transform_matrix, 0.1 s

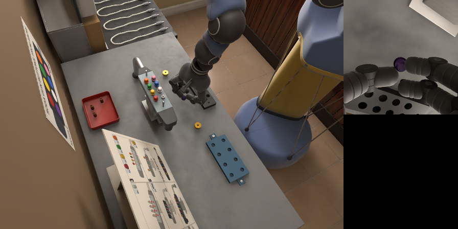R 490 -607 56, -5 -16 -99, -32 -93 17, 3, tips 0 -14 159, 15 14 161, -15 8 158. Base. Camera 992 -527 769, -49 -12 -86, -34 94 6
matrix: 0.947 -0.316 -0.052 0.490 -0.320 -0.933 -0.163 -0.607 0.002 0.171 -0.985 0.056; gripper: 0.003; thumb: 0.000 -0.014 0.159; index: 0.015 0.014 0.161; middle: -0.015 0.008 0.158
base: 0.000 0.000 0.000

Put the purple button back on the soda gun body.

matrix: 0.937 -0.344 -0.056 0.508 -0.349 -0.923 -0.161 -0.619 0.004 0.170 -0.985 0.106; gripper: 0.000; thumb: 0.000 -0.010 0.156; index: 0.015 0.008 0.158; middle: -0.015 0.008 0.159
